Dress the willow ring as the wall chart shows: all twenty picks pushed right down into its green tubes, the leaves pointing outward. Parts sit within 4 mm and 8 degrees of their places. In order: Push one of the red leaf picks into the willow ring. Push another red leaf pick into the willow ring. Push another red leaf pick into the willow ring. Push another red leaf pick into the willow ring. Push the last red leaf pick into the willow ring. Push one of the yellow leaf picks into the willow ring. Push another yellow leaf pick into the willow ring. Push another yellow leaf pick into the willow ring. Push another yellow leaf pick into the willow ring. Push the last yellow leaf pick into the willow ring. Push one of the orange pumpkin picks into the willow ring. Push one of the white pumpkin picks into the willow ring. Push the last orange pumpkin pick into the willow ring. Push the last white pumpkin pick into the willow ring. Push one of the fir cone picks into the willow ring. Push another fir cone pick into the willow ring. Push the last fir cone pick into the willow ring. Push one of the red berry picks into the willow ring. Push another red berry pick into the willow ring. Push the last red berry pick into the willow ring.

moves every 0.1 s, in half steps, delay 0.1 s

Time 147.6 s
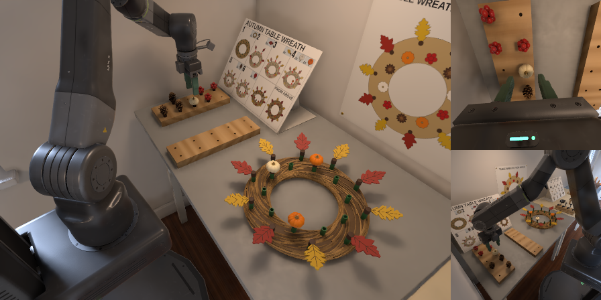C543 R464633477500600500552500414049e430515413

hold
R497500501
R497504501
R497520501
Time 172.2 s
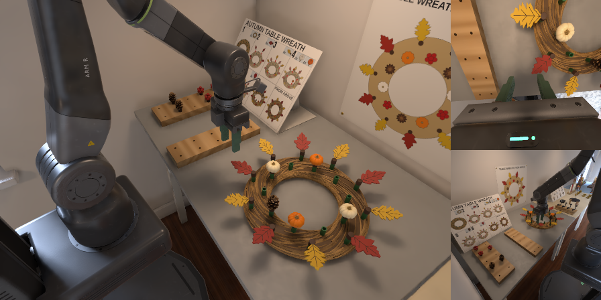C543 R496624396501600499552499415046e438495366

R437502600
R437502600
R437502600
R440502599
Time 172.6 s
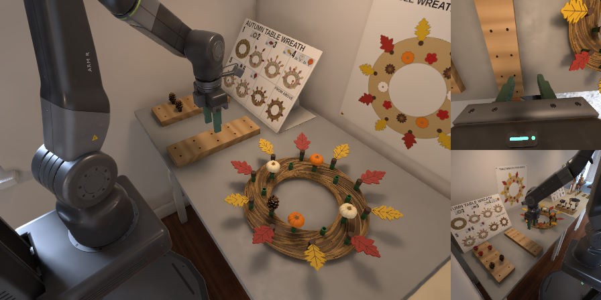C543 R482624419501600499552499415046e434496374

R440502599
R438504601
R437504600
R438504598
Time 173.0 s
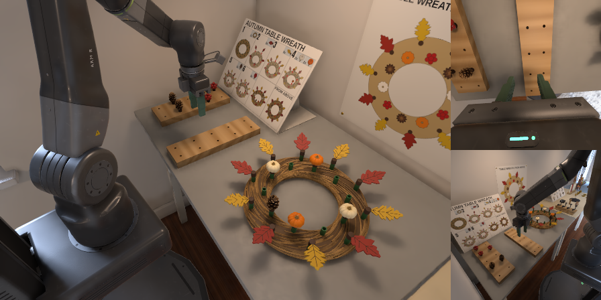C543 R471624437501600499552499415046e430499384

R440504599
R440504599
R439508596
R443524589
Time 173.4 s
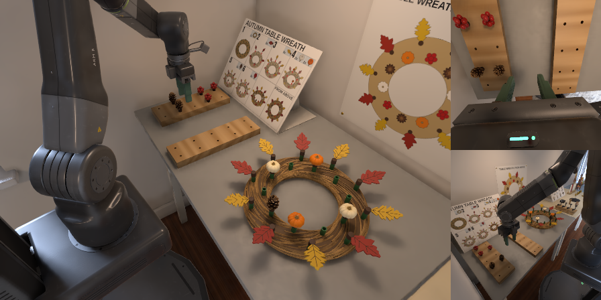C543 R456625461500600499552499415046e426504396

R450540577
R468544548
R485536521
R495522504
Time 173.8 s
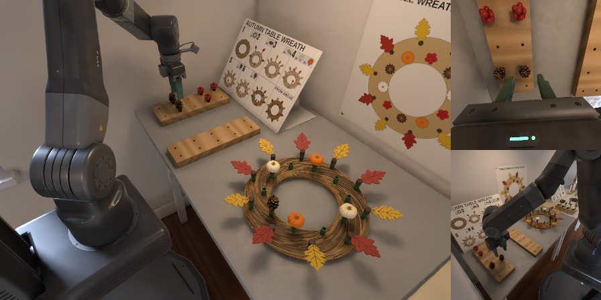C543 R451632469500600499552499415046e423510406

hold
hold
hold
R497520501
R497540501
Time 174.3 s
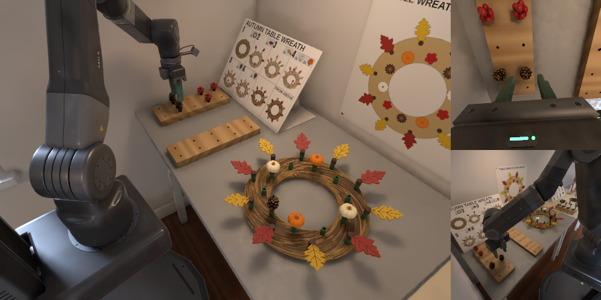C543 R451633469500600500552500415046e424511408

R497550501
R497546501
R497536501
R497524501
